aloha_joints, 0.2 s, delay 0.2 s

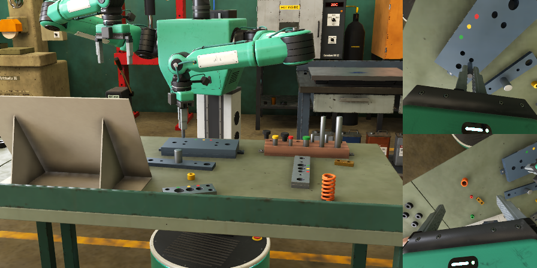R joints 112 38 -88 112 -67 98 -104, 483 -134 306, 0 0 -100, 0 100 0, 110. L joints 95 38 -100 120 89 -82 37, 474 119 95, 0 1 -100, 70 71 1, 10. Torso joints 632. Base. Camera 1781 804 474, -87 -41 -27, -42 91 -2
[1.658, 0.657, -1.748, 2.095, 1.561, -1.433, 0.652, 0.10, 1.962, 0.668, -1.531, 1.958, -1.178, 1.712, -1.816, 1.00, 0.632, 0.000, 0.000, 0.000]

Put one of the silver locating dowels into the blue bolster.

[1.651, 0.653, -1.750, 2.090, 1.551, -1.427, 0.652, 0.00, 1.963, 0.668, -1.530, 1.957, -1.177, 1.713, -1.817, 1.00, 0.632, 0.000, 0.000, -0.001]
